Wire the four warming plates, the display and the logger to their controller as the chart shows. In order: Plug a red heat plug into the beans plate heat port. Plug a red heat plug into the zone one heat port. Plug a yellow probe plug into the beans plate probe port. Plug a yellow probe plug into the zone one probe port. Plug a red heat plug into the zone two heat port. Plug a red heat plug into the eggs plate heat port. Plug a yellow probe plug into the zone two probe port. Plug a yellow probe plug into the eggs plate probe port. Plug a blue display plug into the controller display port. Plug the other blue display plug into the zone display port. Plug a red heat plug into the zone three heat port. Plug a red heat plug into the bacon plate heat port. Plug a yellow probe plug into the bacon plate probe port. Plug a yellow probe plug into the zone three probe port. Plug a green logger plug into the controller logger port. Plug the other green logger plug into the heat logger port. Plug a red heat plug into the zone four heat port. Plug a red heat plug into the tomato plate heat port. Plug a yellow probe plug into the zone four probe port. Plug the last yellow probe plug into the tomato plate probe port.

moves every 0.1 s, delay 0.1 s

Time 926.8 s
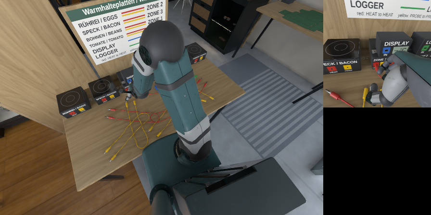C561 R441665365445583493497507600016t517525606i517569608m506543574e498542311 E480560

R498499495505495499500
hold
R500500499500500500500
R500500500
hold
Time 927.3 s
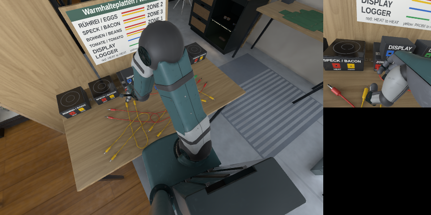C561 R441665363447585495490500600016t517525606i517569608m506543574e498542310 E480560

B500500496
B500500488
B500500479
B500500470
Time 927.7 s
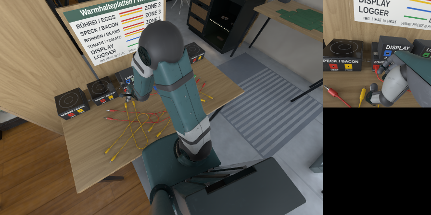C561 R441665363447585495490500600016t517525606i517569608m506543574e498542310 E480560

B500500462
R501500500 B500500455
B500500448
B500500442
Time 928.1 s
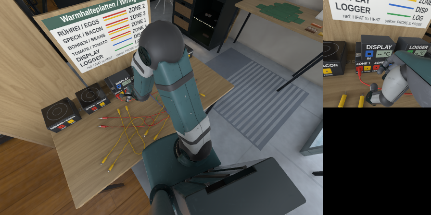C561 R441665363447585495490500600016t517525606i517569608m506543574e497542309 E480560

R500500501 B500500436
B501500431
B501500427
R501500501 B500500424
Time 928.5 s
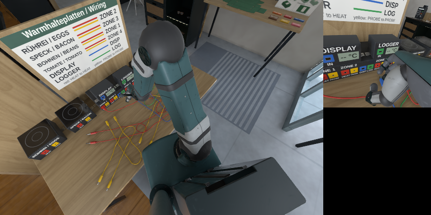C561 R441665363447585495491500600016t517525606i517569608m506543574e497542309 E480560

B500500421
B500500420
B500500420
B501500420
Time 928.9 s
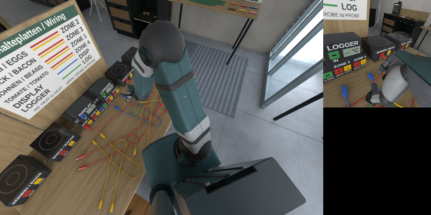C561 R441665363447585495491500600016t517525606i517569608m506543574e498542310 E480560

B501500421
B500500423
B500500425
B500500430
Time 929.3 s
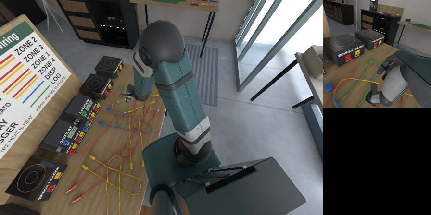C561 R441665363447585495491500600016t517525606i517569608m506543574e497542309 E480560

B501500435
B501500442
R500500500 B500500447
B500500454
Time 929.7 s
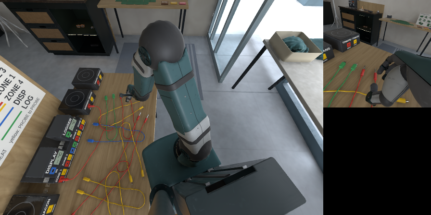C561 R441665363447585495491500600016t517525606i517569608m506543574e498542310 E480560

R500499499 B500500462
B500500470
B500500477
B500500486
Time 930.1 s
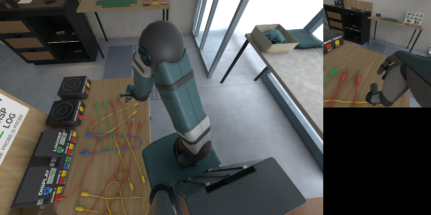C561 R441665363447585495490500600016t517525606i517569608m506543574e498542310 E480560

R500500500
B496500500
B489500501
B481500501
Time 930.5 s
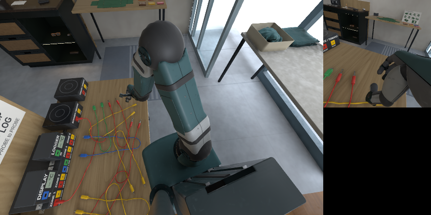C561 R441665363447585495490500600016t517525606i517569608m506543574e498542310 E480560

B474500501
R500500499 B466500502
B459500502
B453500502
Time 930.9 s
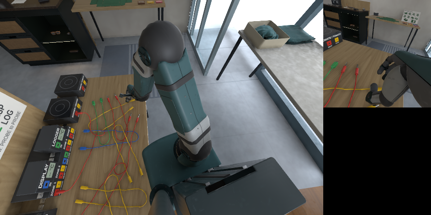C561 R441665363447585495490500600016t517525606i517569608m506543574e498542310 E480560

B447500501
B442500501
B438500501
B435500500
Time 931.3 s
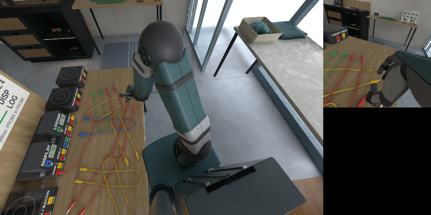C561 R441665363447585495490500600016t517525606i517569608m506543574e498542310 E480560

B433500500
B431500500
B430500500
B430500500
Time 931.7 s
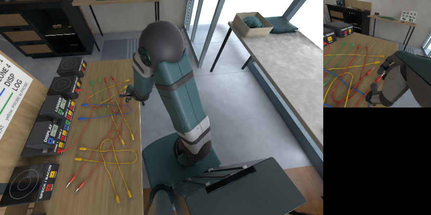C561 R441665363447585495490500600016t517525606i517569608m506543574e498542310 E480560

B431500500
B434500500
B437500500
B440500500
